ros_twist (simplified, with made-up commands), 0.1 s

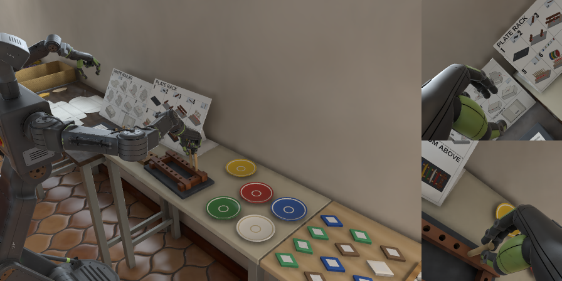R 555 -345 134, 0 0 -100, 100 -7 0, 5, tips 15 34 124, 24 55 126, 7 53 125, -10 42 59, -22 41 54. L 480 289 347, 17 -5 -98, -95 25 -18, 44, tips 15 -17 124, 24 -76 126, 6 -76 125, -10 -40 66, -22 -39 59. Base. Camera -357 -1463 998, 59 64 -49, 72 -69 -3

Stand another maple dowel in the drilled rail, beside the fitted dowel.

right_twist: {linear: {x: 0.000, y: -0.002, z: -0.005}, angular: {x: 0.00, y: 0.00, z: 0.00}}
right_gripper: {position: 0.000}
right_thumb: {thumb_x: 0.000, thumb_y: 0.000, thumb_z: 0.000}
right_index: {index_x: 0.000, index_y: 0.000, index_z: 0.000}
right_middle: {middle_x: 0.000, middle_y: 0.000, middle_z: 0.000}
right_ring: {ring_x: 0.000, ring_y: 0.000, ring_z: 0.000}
right_little: {little_x: 0.000, little_y: 0.000, little_z: 0.000}
left_twist: {linear: {x: 0.000, y: 0.000, z: 0.000}, angular: {x: 0.00, y: 0.00, z: 0.00}}
left_gripper: {position: 0.044}
left_thumb: {thumb_x: 0.000, thumb_y: 0.000, thumb_z: 0.000}
left_index: {index_x: 0.000, index_y: 0.000, index_z: 0.000}
left_middle: {middle_x: 0.000, middle_y: 0.000, middle_z: 0.000}
left_ring: {ring_x: 0.000, ring_y: 0.000, ring_z: 0.000}
left_little: {little_x: 0.000, little_y: 0.000, little_z: 0.000}
cmd_vel: {linear: {x: 0.000, y: 0.000}, angular: {z: 0.00}}
